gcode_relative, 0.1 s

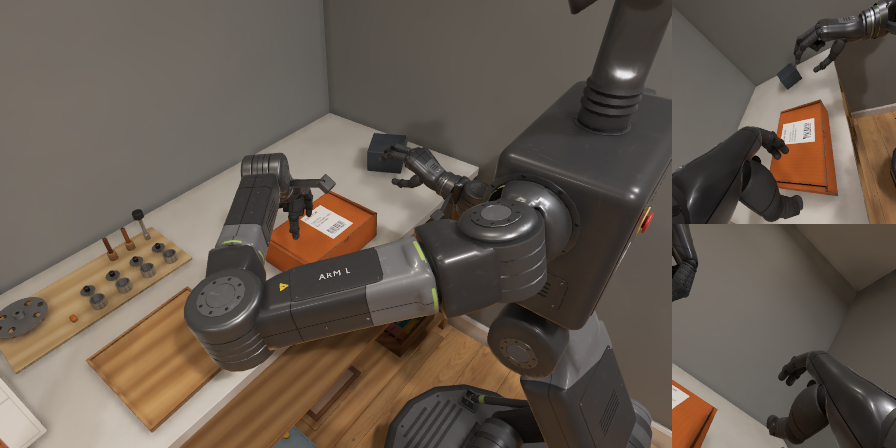R 428 -151 1012, 89 -3 -46, 46 3 88, 50, tips 15 14 124, 24 80 126, 6 80 126, -10 40 66, -22 38 59. L 460 138 1017, 0 -1 -100, -50 86 -1, 60, tips 15 -9 125, 24 -85 126, 6 -85 125, -10 -40 66, -22 -39 60. Base. Camera -112 634 1639, 52 -56 -64, -75 -66 -5

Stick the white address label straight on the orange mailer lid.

T1 G91 G1 X0.0 Y0.0 Z0.0 A0.0 B0.0 C0.0 S51.4
T2 G91 G1 X0.0 Y0.0 Z0.0 A0.0 B0.0 C0.0 S62.2
